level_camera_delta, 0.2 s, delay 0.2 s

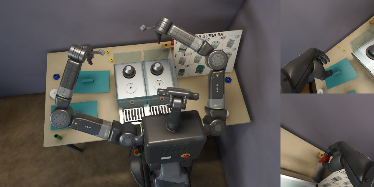R 118 1068 776, 7 99 -9, 0 9 100, 17, tips 15 31 125, 24 63 126, 7 62 126, -10 43 56, -22 42 51. L -261 1032 600, 1 100 -9, 8 -9 -99, 28, tips 15 -25 125, 21 -68 125, 4 -68 125, -12 -68 122, -28 -71 109. Base. Camera 1343, 1 93 36, 100 -1 0

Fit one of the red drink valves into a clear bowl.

R476436455500464501485t501517495i499492498m500492497r500499500l500500500 L500500500500500500501t500500500i500500500m500500500r500500500l500501500 B500500500
